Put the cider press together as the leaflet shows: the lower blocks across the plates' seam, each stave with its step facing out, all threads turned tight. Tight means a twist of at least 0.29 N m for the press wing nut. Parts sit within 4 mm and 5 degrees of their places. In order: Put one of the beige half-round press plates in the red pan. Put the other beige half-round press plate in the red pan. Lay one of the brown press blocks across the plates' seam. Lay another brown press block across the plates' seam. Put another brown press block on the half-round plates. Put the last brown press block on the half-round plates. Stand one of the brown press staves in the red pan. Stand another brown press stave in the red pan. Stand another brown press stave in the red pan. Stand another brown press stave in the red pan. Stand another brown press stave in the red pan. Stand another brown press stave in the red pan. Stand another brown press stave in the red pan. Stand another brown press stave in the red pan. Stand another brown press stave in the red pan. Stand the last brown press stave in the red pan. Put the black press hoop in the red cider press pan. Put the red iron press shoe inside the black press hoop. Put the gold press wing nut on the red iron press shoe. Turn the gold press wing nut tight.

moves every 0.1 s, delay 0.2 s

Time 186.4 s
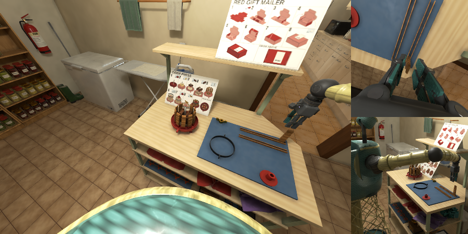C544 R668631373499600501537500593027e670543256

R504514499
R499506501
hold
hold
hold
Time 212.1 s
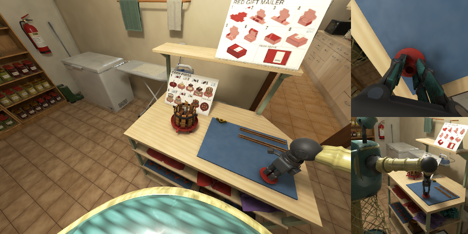C544 R621660315500600501593500535028e678551222

R464480533e485478548
R464481533501501500500e483481547
R463482534
R463483534500501500500
R463482534
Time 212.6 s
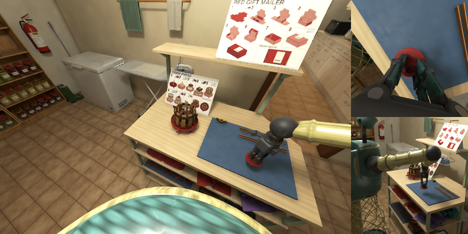C544 R603648332500600501594499534028e671537248

R463483534
R463483534501501501500
R463483534
R464483534500501500500
R464483534e472493536
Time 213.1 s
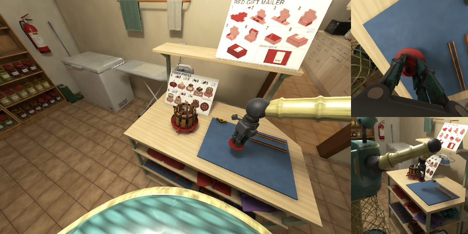C544 R582639350500600501594500533028e657528273

R463483534501501500500e472495534
R463483533
R464483533501501500500
R463483534
R463483534500501500500
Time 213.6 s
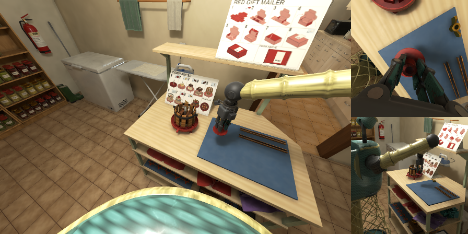C544 R562631369500600501595500531028e641524293

R463483534
R463483534501501500500
R463484534
R463484533501501500500
R463485534
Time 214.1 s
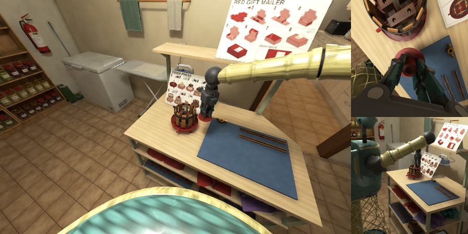C544 R543623386500600500595500530028e622522309

R463488534501501500500
R464491533
R470498527
R478505520
R489512511501501501500
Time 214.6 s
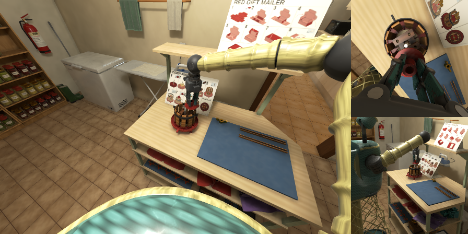C544 R521615407500600500596500528028e601524323

R497515503
R501509499
R501502499
hold
hold
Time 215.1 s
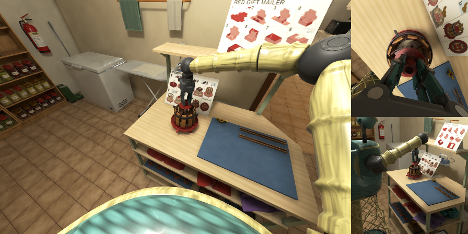C544 R514621412499600501596500527028e594529328

R501502499
R501506498
R500507499
R500507499
R500509499
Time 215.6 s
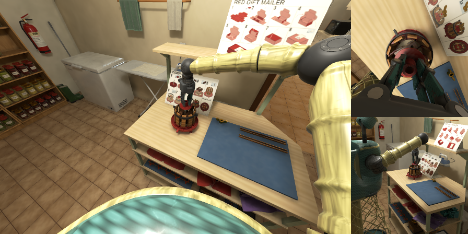C544 R515622412499600501596501527028e594530328

R500513499
R500518500
R500522499
R499521499
R500518499
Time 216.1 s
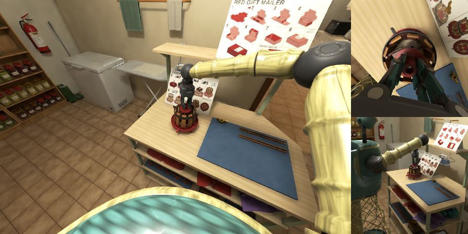C544 R515628412499600502596500527028e594534330

R500509499
hold
hold
R500501499500500500514
hold
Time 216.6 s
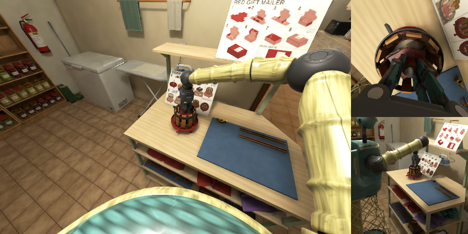C544 R515637412499600501596500527028e594538331

hold
hold
R499493500
R499481500
R503471500500499500500
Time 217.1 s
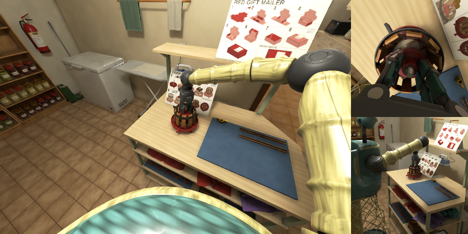C544 R515638412499600501596500527042e594538331

R509466500500497500500
R518470501500494500508
R528484502499491500500
R538500503499488499500
R545512504500485500500
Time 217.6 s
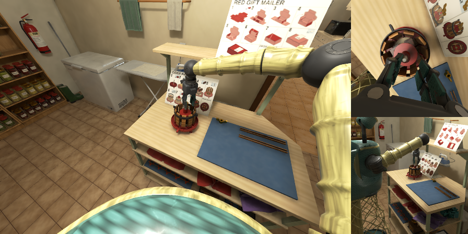C544 R521623413499600502594500534047e598531327

R549518503500484500500
R550520503500484500500
R550520503500484500500
R549521503500484499500
R549521504500484499500
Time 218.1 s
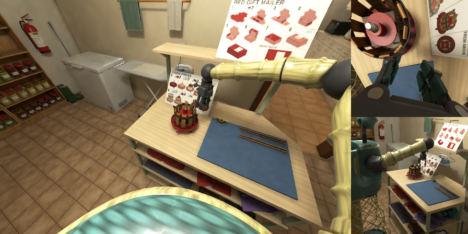C544 R546630414499600501581500559050e614538322

R549521503500484500500
R548523503500485500500
R546526503500485500500
R541530503500486500500
R537534503500488499500
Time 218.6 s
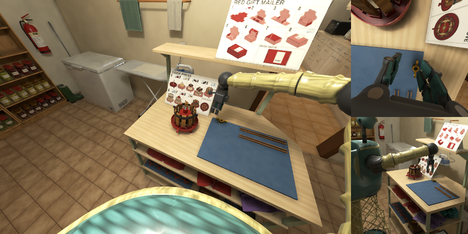C544 R574643416499600501559500581050e628548316

R526534501500491499500
R513528500
R503517500501499500500
R499507500
hold
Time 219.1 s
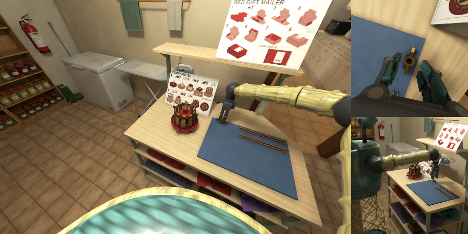C544 R588660417499600501545500589050e634560314

hold
hold
R499509500
R498518499
R498522499
R500519500
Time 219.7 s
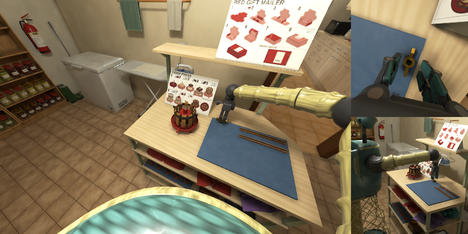C544 R588661418499600501545499589050e634562314

R500511500
hold
hold
R500499499500501500460
R500500500500501500460
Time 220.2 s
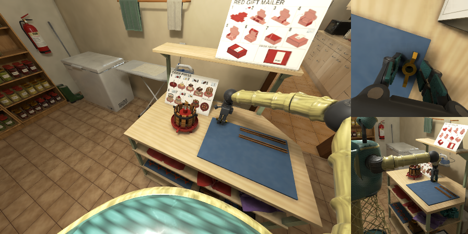C544 R588670417500600501545499589050e633566316

R500500500500500500460
R499500500500499500473
hold
hold
R498488500
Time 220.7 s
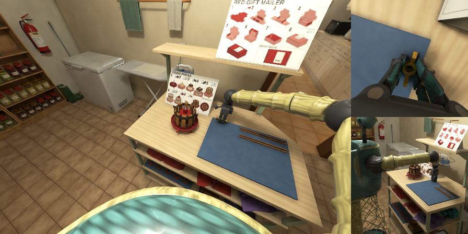C544 R588670417500600501546499589027e633566315

R495476500
R485465499500501499500
R473460498
R464461498
R460465498
